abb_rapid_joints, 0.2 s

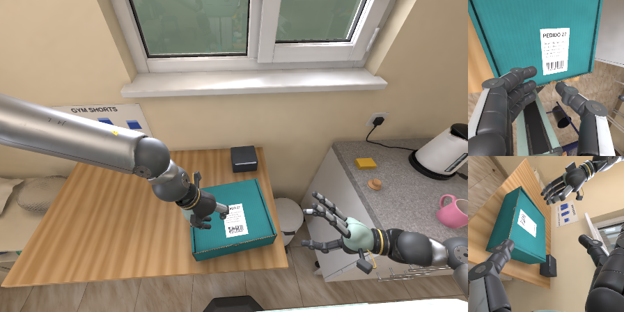R joints -39 38 30 123 -69 31 40, 321 -224 240, 34 92 -21, 38 7 92, 100, tips 0 -59 145, 23 102 130, 0 58 147, -23 102 129. L joints 106 30 -122 131 -45 -11 -88, 385 38 208, 8 -32 -94, -4 -95 32, 29, tips 0 24 145, 23 -22 147, 0 -22 147, -23 -22 147. Torso joints 886. Base. Camera 132 -7 770, 66 -4 -75, -6 -100 0
T_ROB_R: MoveAbsJ [-38.5,37.9,30.5,122.7,-68.7,30.7,39.7], vmax, fine, tool0;
T_ROB_R: g_MoveTo 99.6;
T_ROB_R: Set_thumb [0.0,-59.3,145.4];
T_ROB_R: Set_index [23.0,102.1,129.6];
T_ROB_R: Set_middle [0.0,58.0,147.1];
T_ROB_R: Set_ring [-23.0,102.3,129.0];
T_ROB_L: MoveAbsJ [106.2,30.3,-122.2,131.1,-44.5,-10.7,-88.1], vmax, fine, tool0;
T_ROB_L: g_MoveTo 28.6;
T_ROB_L: Set_thumb [0.0,23.8,145.3];
T_ROB_L: Set_index [23.0,-22.2,146.9];
T_ROB_L: Set_middle [0.0,-22.5,146.8];
T_ROB_L: Set_ring [-23.0,-22.5,147.0];
Set_torso [885.9];
Set_base [0.0,0.0,0.0];

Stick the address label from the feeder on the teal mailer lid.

T_ROB_R: MoveAbsJ [-38.6,38.2,31.1,122.6,-68.9,31.2,40.0], vmax, fine, tool0;
T_ROB_R: g_MoveTo 104.3;
T_ROB_R: Set_thumb [0.0,-62.3,145.3];
T_ROB_R: Set_index [23.0,102.4,129.3];
T_ROB_R: Set_middle [0.0,60.7,147.1];
T_ROB_R: Set_ring [-23.0,102.3,128.9];
T_ROB_L: MoveAbsJ [107.5,34.5,-122.9,132.9,-44.8,-9.5,-90.6], vmax, fine, tool0;
T_ROB_L: g_MoveTo 32.0;
T_ROB_L: Set_thumb [0.0,26.4,145.2];
T_ROB_L: Set_index [23.0,-24.1,146.7];
T_ROB_L: Set_middle [0.0,-25.1,146.8];
T_ROB_L: Set_ring [-23.0,-25.1,147.0];
Set_base [0.1,0.0,0.0];
